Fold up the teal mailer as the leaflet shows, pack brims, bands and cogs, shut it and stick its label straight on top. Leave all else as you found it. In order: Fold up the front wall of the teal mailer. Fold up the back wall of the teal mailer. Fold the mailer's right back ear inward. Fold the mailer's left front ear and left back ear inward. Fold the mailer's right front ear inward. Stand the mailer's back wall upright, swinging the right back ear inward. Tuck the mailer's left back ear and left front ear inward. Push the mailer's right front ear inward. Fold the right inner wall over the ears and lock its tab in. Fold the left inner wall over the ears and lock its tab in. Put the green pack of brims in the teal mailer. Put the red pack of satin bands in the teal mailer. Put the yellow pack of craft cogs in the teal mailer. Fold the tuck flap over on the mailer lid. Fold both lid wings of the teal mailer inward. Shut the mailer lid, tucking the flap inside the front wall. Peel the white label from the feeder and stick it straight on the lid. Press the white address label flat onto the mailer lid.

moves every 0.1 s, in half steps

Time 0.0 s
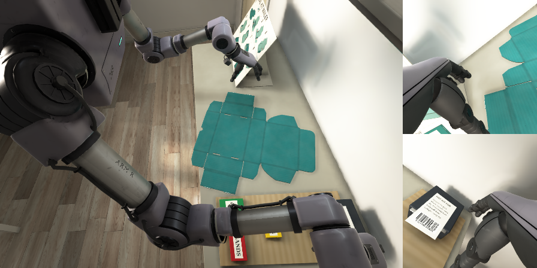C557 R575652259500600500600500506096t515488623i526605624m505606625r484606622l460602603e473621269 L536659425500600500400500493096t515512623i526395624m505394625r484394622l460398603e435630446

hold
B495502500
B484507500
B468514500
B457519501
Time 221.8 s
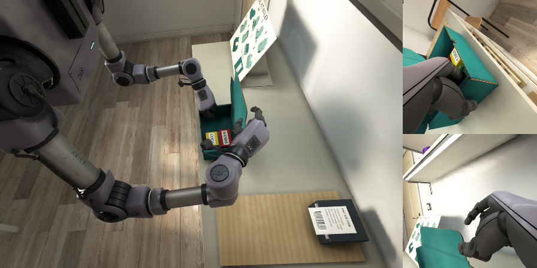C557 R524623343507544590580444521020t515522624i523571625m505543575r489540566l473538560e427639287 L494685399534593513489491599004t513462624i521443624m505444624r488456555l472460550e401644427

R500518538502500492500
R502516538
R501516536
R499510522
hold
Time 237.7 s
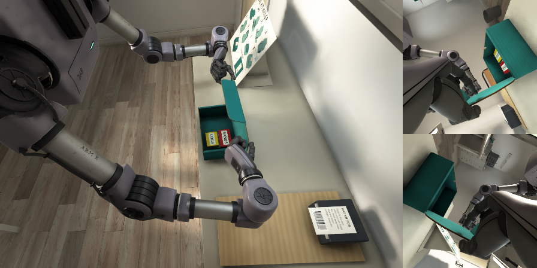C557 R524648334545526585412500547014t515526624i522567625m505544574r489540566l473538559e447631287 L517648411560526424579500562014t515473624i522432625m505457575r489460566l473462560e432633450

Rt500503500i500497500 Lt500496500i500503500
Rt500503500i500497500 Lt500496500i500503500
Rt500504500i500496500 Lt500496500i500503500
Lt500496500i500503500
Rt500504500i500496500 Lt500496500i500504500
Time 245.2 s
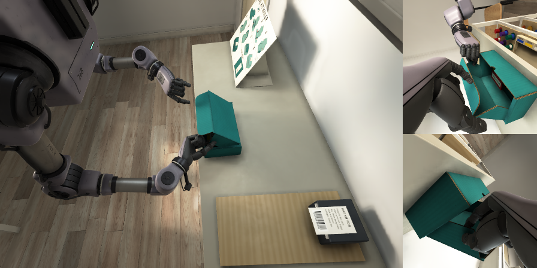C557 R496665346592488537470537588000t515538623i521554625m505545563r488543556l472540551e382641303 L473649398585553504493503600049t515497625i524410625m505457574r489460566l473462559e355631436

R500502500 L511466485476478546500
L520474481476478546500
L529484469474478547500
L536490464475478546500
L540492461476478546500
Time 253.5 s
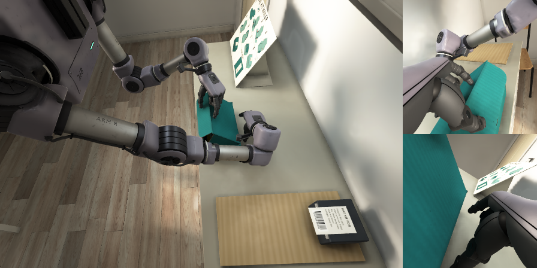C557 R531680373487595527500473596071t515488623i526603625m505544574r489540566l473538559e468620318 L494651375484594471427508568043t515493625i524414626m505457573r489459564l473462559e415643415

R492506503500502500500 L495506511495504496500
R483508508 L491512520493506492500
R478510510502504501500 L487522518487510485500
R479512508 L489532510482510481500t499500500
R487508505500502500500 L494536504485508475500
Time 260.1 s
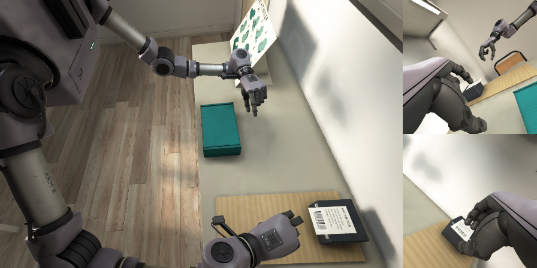C557 R541649272546587520580450534031t515524624i523570625m505569626r489540566l473538560e422620251 L537654374515577438478564574048t515497625i524411626m505457574r489460566l473463560e450629423

B517500500
B515500500
hold
hold
hold
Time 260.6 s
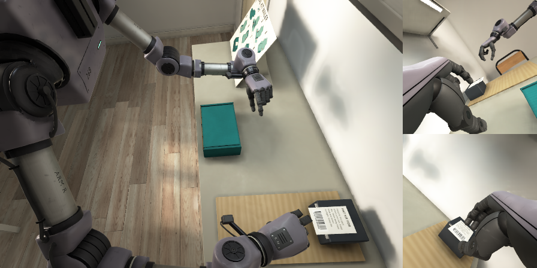C557 R546649272546587520580450534031t515524624i523570625m505569626r489540566l473538560e427620251 L541654374515577438478564574048t515497625i524411626m505457574r489460566l473463560e455629424

hold
hold
hold
R522524506508504486500 Li500501500
R543550511518508471500 Lt500496500i500505500
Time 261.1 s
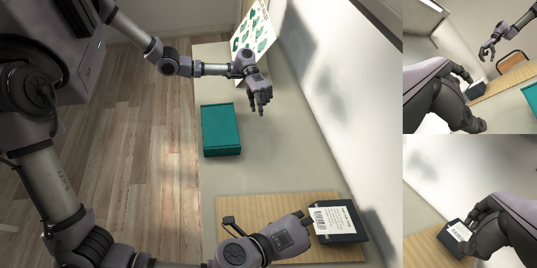C557 R549652272551583522577444531031t515524624i523570625m505569626r489540566l473538560e427622254 L542654374515577437478564573048t515497625i524411626m505457574r489460566l473463560e455629424

R552568517521510464500 Lt500493500i499508500
R552572515521510464500 Lt500490500i499510500
R556570512521512464500 Lt500490500i499511500
R557566515520512465500 Lt500491500i499511500
R551542513511510476500 Lt500492500i499511500
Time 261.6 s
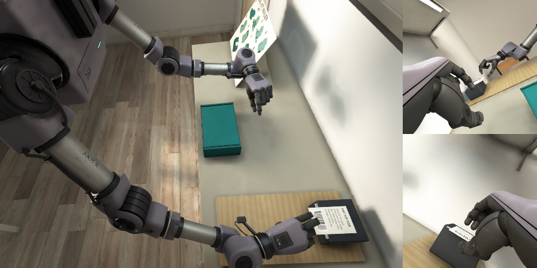C557 R563668277575558531557419512031t515524624i523570625m505569626r489540566l473538560e442634280 L541654374515577438478564574026t515483625i523428626m505457574r489460566l473463560e455629424

R547520504 Lt500493500i500506500
R545508499 Lt500492500i500506500
R539506500499500502500 Lt500497500i500502500
R525504503 Lt500492498i499512497m500500499r500500499l500500499
Lt500498500i500502500m500499500r500499500l500499500
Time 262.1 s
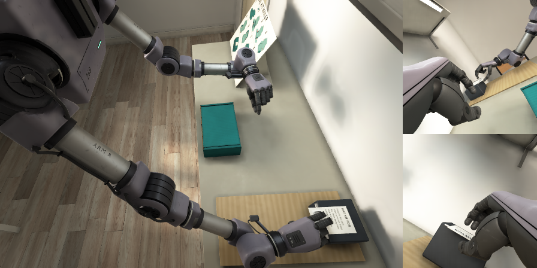C557 R573670277577557530556418512031t515524624i523570625m505569626r489540566l473538560e459627286 L542654374515577438478564574010t515473624i522439625m505457574r489460566l473463559e455629424

Lt500496500m500500501
Lt501492498i500506498m500500499r500500499l500500499
Rt500502500i500499500m500498500 Lt500499500i500499500m500501500r500501500l500501500
Rt500506500i500495500m500494500 Lt499501500m500500501
Lt499503501m500500501l500500501
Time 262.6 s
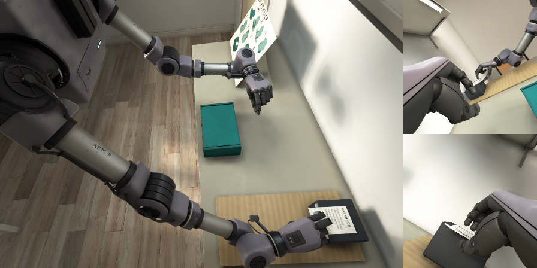C557 R572670277577557530556418512027t515526624i522568625m505567626r489540566l473538560e459627286 L542654374515577438478564574008t515470624i522438625m505457574r489460566l473463559e455629424

Rt500505500i500495500m500494500
Rt500504500i500495500m500494500
Rt500504500i500495500m500494500
Rt500504500i500495500m500494500
Rt500504500i500495500m500494500
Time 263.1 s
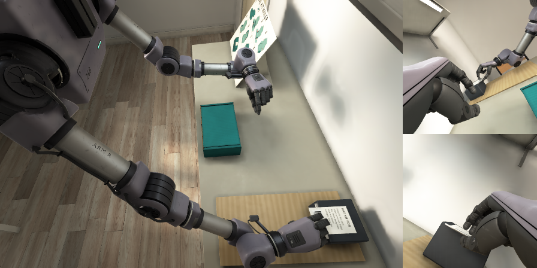C557 R572670277577557530556418512009t515534624i522559625m505557626r489540566l473538560e459627286 L542654374515577438478564574010t515471624i522436625m505457575r489460566l473463560e455629424

Rt500504500i500495500m500494500
Rt500505500i500495500m500495499
Rt500505500i499495500m500499499
Rt500506500i500495500m500499499
Rt500503499i500499499m500497498
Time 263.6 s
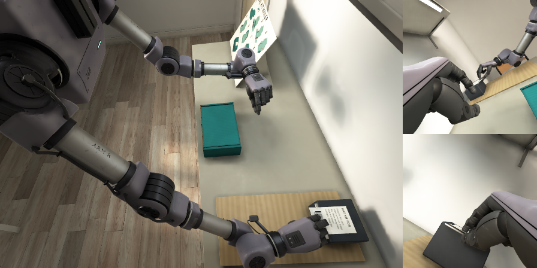C557 R572670277577557530556418512001t515537625i521553626m505555626r489540566l473538560e459627286 L541654374515577438478564574010t515471624i522436625m505457575r489460566l473463560e455629424

Rt500506497i500497498m500494497r500500499l500500499
Rt501510496i500495498m500492497r500500497l500500497
Ri500495498
R498500499r500500497l500500497
R496488500r500500497l500500498
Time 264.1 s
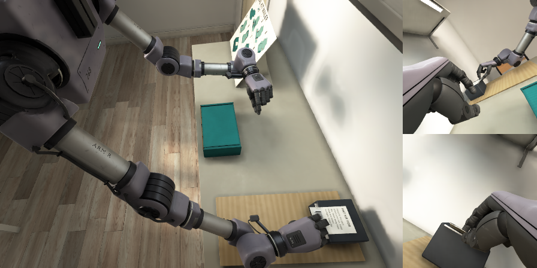C557 R572669277577557530556418512000t515539624i521552625m505552626r489540563l473538556e459627286 L542654374515577438478564574010t515471624i522436625m505457575r489461566l473463560e455629424

R489472499r500500497l500500498
R477458498r500500497l500500498
R466448498m500496498r500501497l500501498
R448442498l500501498
R429442501r500501498l500501498
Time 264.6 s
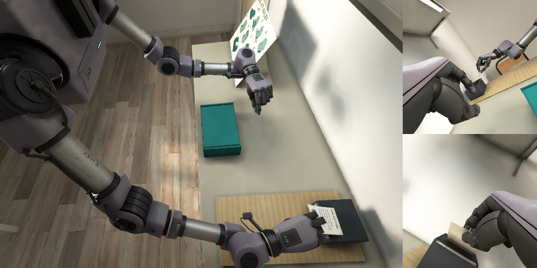C557 R564657277576557530557418512000t515540624i521552625m505551625r488541558l473539553e443633280 L542654374515577438478564574010t515471624i522436625m505457575r489460566l473463560e455629424

R418448511501498498500
R426456528503496499500r500501498l500501498
R446472561504490500500
R464486589504486500500
R472494604504484500500
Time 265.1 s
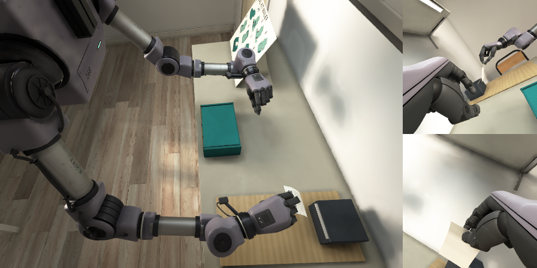C557 R549649291574557536556418514000t515540624i521552625m505551625r488542556l472540551e423637276 L542654374515577438478564574010t515471624i522436625m505457575r489461566l473463560e455629424

R474498605504484500500
R474498605504482500500
R473496606504482500500
R473496606504482502500
R473498606505484503500
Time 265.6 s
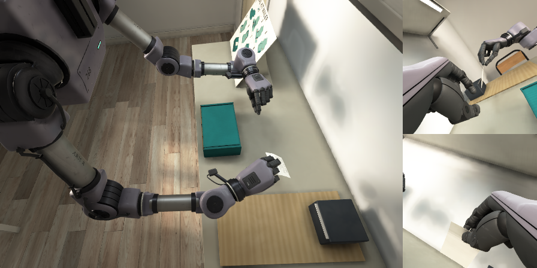C557 R541648318568556548554418519000t515540624i521552625m505551625r488542556l472540551e418642288 L541654374515577438478564574010t515471624i522436625m505457575r489461566l473463560e455629424

R476498606506484501500
R475498607504482500500
R474498605504482502500
R473496606504482502500
R474496605506484501500
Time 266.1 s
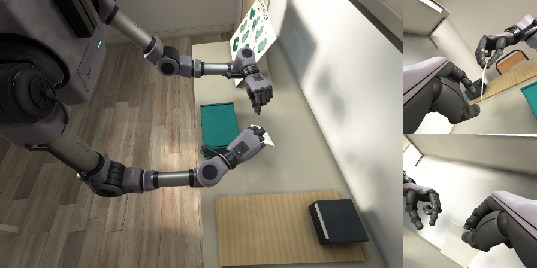C557 R534647345560554559552418523000t515540624i521552625m505551625r488542556l472540551e416645305 L541654374515577438478564574010t515471624i522436625m505457575r489460566l473463560e455629424

R476498599504484500500
R484500563504488502500
R495500524
R499500502500498500500
hold
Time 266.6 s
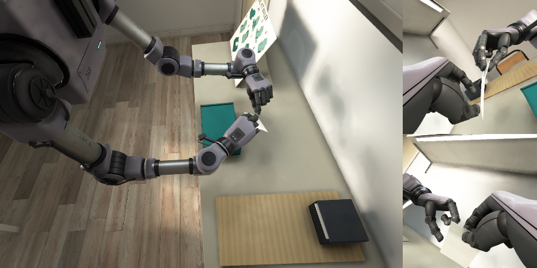C557 R531647356556553563551417524000t515540624i521552625m505551625r488542556l472540551e415645315 L542654374515577438478564574010t515471624i522436625m505457575r489461566l473463560e455629424

hold
hold
B497506494
B493517484
B488530472
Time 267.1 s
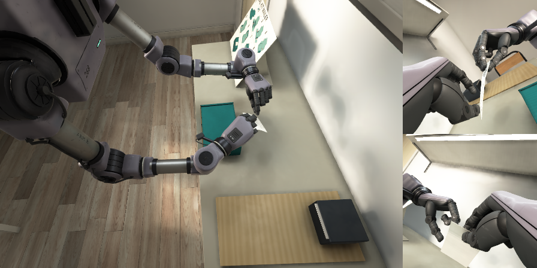C557 R529647356558553562551417523000t515540624i521552625m505551625r488542556l472540551e413645317 L540654374513577437480564574010t515471624i522436625m505457575r489461566l473463560e454629425

B484542462
B481550454
B478558446
B477562442
B477563442
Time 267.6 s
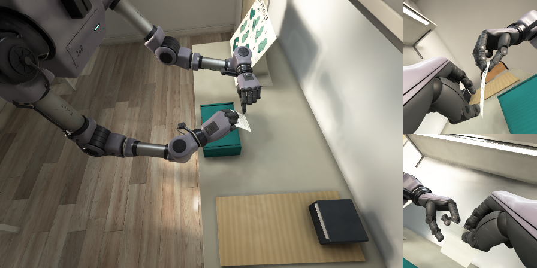C557 R514647362568553551555417514000t515540624i521552625m505551625r488542556l472540551e394645341 L528655377502577436494564577010t515471624i522436625m505457575r489461566l473463560e453629441

B478560444
B479556447
B481549454
B484539463
B489528473
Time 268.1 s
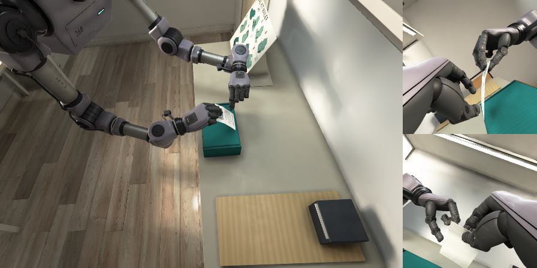C557 R502647368575553539556417505000t515540624i521552625m505551625r488542556l472540551e379645369 L518654380492577436506564577010t515471624i522436625m505457575r489461566l473463560e455629457

B494516485
hold
hold
hold
hold
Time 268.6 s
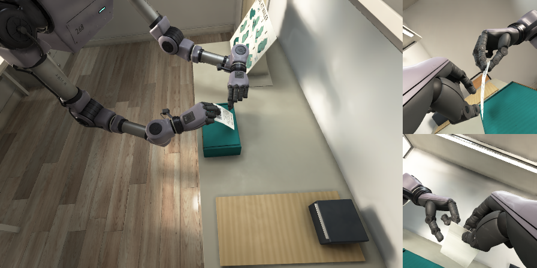C557 R500647368576553537556417503000t515540624i521552625m505551625r488542556l472540551e377645374 L517654381490577437508564576010t515471624i522436625m505457575r489461566l473463560e455629459

hold
hold
hold
R497508501491496500500 L500504496
R497516503483494499500 L498510490
R499526502485496500500 L498512486
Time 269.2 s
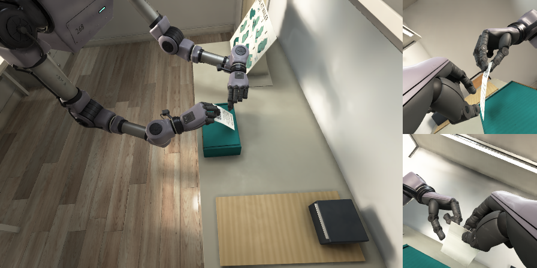C557 R500649369575555535556418509000t515540624i521552625m505551625r488542556l472540551e377645373 L517655380490577437508564576010t515471624i522436625m505457575r489461566l473463560e455629459

R499534502 L499512488500502500500
R493540501 L499512488
R485542500 L499512488
R480542500 L497512488
R480542500 L499512488
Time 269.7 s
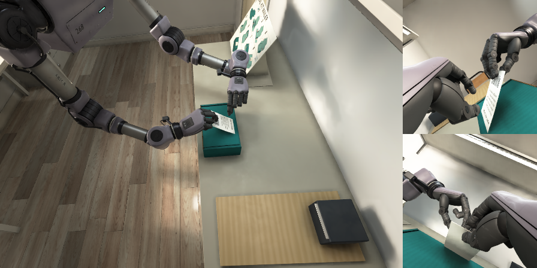C557 R497658369575556534556418512000t515540624i521552625m505551625r488542556l472540551e376645374 L516658377489577437508564576010t515471624i522436625m505457575r489460566l473463560e456628457

R482540501
R485538500
R489536499 L500500500
R494532499
R496518500
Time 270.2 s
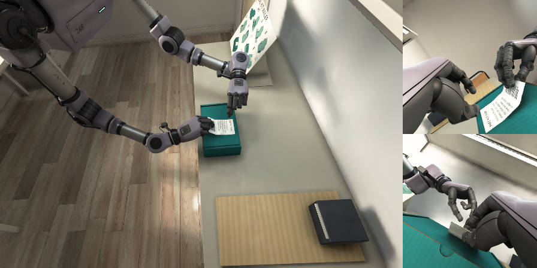C557 R494668369575556534556418512000t515540624i521552625m505551625r488542556l472540551e374645375 L516659376489577437509564576010t515471624i522436625m505457575r489461566l473463560e456628456

hold
hold
hold
L497522472500502500500
R500502500 L496542447499504502500
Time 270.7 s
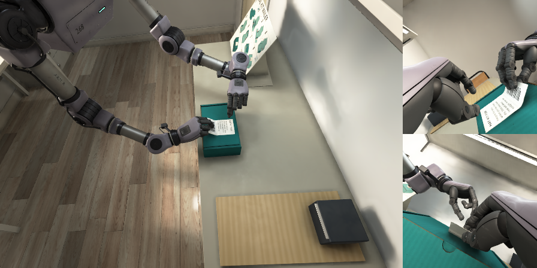C557 R494669369575556534556418512000t515540624i521552625m505551625r488542556l472540551e374645375 L516661374489577437509564576010t515471624i522436625m505457575r489461566l473463560e457627455

L496542452
L498532481
L500526500
L499522502
L500514500
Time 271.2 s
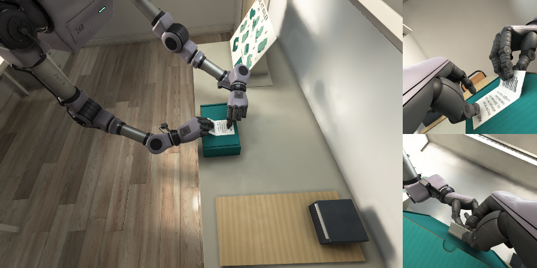C557 R494669369575556534556418512000t515540624i521552625m505551625r488542556l472540551e374645375 L516669368488576436509565576007t516468623i522436625m505457575r489461566l473463560e462621450

hold
Lt499506502
Lt499508502
R500498500t500505499m500498499r500501500 Lt499509502
R502494501495504502500t500502500i500499500m500499500r500501500 Lt498510502
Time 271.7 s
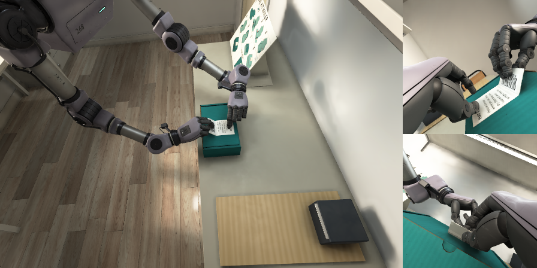C557 R494669369575556534556418512000t515540624i521552625m505551625r488542556l472540551e374645375 L516669368488576437509565576005t516466623i522436625m505457575r489461566l473463560e463621450

R503490503487506505500t500499500i500501500m500501500r500499500 Lt498511502
R502490505484508506500r500499500 Lt498512502
R502488505483508508500i500501500m500501500 Lt498513502
R503492503486506520500t500500499i500502500m500502500
R505494503490504531500t501499499i500504500m500504500 Lt497514503
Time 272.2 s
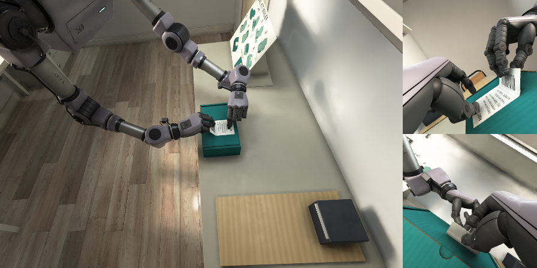C557 R495667369572566522564425518001t514536624i521554625m505552625r488542556l472540551e372645377 L516669368488576436509565576006t516467623i522436625m505457575r489461566l473463560e463621450

R505498503494502537500t501494499i501507500m500509500r500499503l500499502 Lt497515503
R504498502493502539500t501492499i501507500m500509500r500499505l500499504
R504500502492504541500t501492500r500498506l500499505 L497510501t497515502
R502500501493504539500m500503500r500499506l500499505 Lt496516502
R500500500494504541500r500500505l500499504 Lt496517502
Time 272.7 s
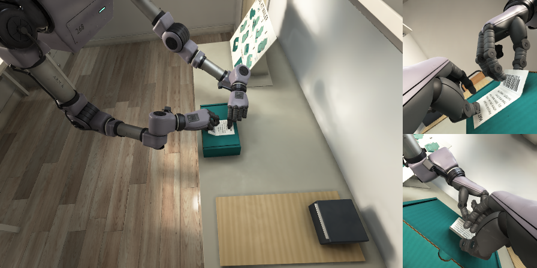C557 R496668370546587515585451520019t515528624i522562625m505562625r489540563l473538556e375645369 L516669368488576436509565576006t517468624i522436625m505457575r489461566l473463560e463621450

R498502499495502540500l500499503
R495498497496502529500t501499501i500501501 Lt495518502
R489498499497502516500l500500501 Lt494519502
R485500500499500511500t499498501
R487500500498500508500t499500500 Lt494519502
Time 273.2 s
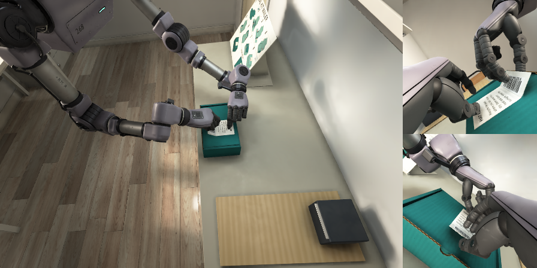C557 R494668369527596511594471519020t516528625i522563626m505562625r489540566l473538559e381644367 L516669368487576436509565576007t516469624i522436625m505457575r489461566l473463560e463621450

R493500501t499503500 Lt494520502
R497500503
Lt494520501
Rt500501500 Lt494521501
R496500500
R474496499501498498500 Lt494521502
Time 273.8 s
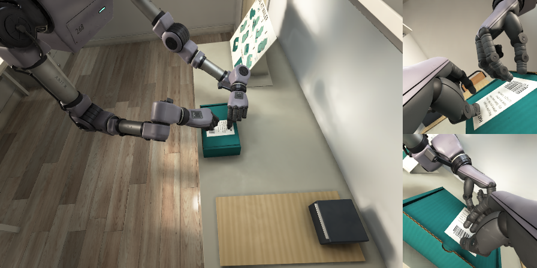C557 R493668369525596510594473519017t515530625i522563626m505562625r489540566l473538559e380644367 L516669368487576436509565576008t516470624i522436625m505457575r489461566l473463560e463621450

R452492500503498495500 Lt494521502
R452500500506498483500 L497510503
R465510499509500471500 L497510503t493522502
R471516500510500465500
R472518498508500464500 L497510503
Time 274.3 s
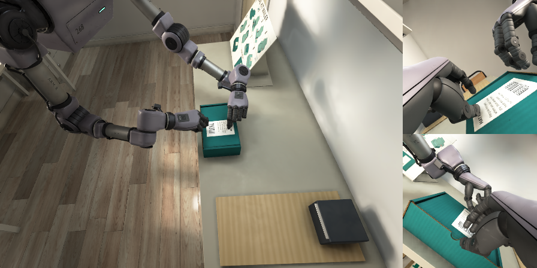C557 R483668369541590515588456519017t515531625i522563626m505563625r489540566l473538559e365644366 L515668368487576436509565575010t515471625i522436625m505457575r489461566l473463560e462621450

R475518497509500462500 Lt494521501
R475520497509502462500
R475522497509502462500 L498510504
R475522497508502464500 L497510503501498498500
R478520496508502464500
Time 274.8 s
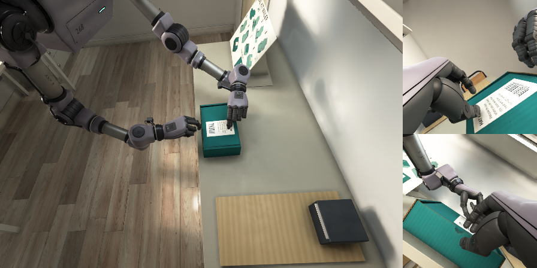C557 R478672368565573521571432515017t515531625i522563626m505563625r489540566l473538559e356643377 L515668368487576436509565576011t514472625i522436625m505457575r489461566l473463560e462622450

R478526499507502466500 L498510504t495519500
R489550499505502474500 L498510504
R504568500504502486500 L497508503t496518501
R517552501 L483508503502506501500t496517501
R521522503500500500500 L470510504503514503500t497516501
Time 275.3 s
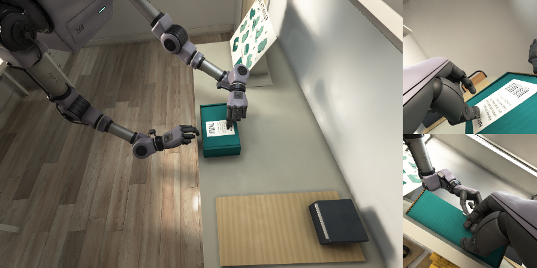C557 R477683368580555524555417510017t515531625i522563626m505563625r489540566l473538559e362643380 L514668367488576436510565576013t512474624i522436625m505457575r489461566l473463560e461622450

R513502501 L459512503502518505500
R504500502 L453514501502518505500t502513502
R497502501 L452514500504518506500t504512502
L452514500506518507500t505511502
Rm500501501 L452514500506518507500t506510502
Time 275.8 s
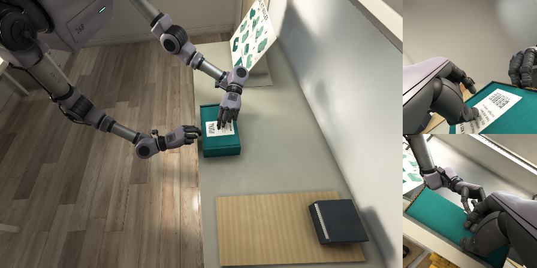C557 R479683368580556524555417510017t515531625i522563626m505562625r489540566l473538559e364644380 L505668367476577441520563575013t511475624i522436625m505457575r489461566l473463560e460622449

L451514497506518507500t506510502
L451512497506518505500t505509501
Rm500501500 L453510498506518505500t504509501
L454512499508516506500
L457510498508516506500t502508501
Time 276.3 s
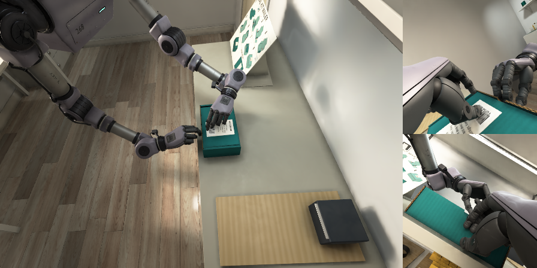C557 R479684368580556524555417510017t515531625i522563626m505563625r489540566l473538559e364644380 L494669366465579449529560574012t517474625i522436625m505457575r489461566l473463560e458623447

L470510499505510503500t501507501
L484508501
Lt500506501
hold
Lt499505501
hold
Lt499505501
